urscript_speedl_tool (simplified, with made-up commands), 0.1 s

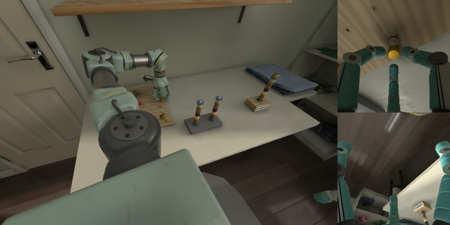R 408 323 49, 0 100 0, -38 0 92, 142, tips 0 -82 147, 71 41 147, -71 41 147. L -49 508 626, 0 100 0, -27 0 96, 33, tips 0 25 146, 21 -12 146, -21 -12 146. Base. Head 67 46. Camera 550, 0 72 69, 100 0 0

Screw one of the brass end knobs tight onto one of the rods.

right: speedl(in_tool([0.000, 0.000, 0.000, 0.00, 0.00, 0.00]), a=5)
right: rq_move(0)
right: set_thumb([0.000, 0.000, 0.000])
right: set_index([0.000, 0.000, 0.000])
right: set_middle([0.000, 0.000, 0.000])
left: speedl(in_tool([-0.001, 0.000, 0.010, 0.00, 0.00, 0.00]), a=5)
left: rq_move(195)
left: set_thumb([0.000, 0.000, 0.000])
left: set_index([0.000, 0.000, 0.000])
left: set_middle([0.000, 0.000, 0.000])
set_base([0.000, 0.000, 0.00])
set_head([0.00, 0.00])
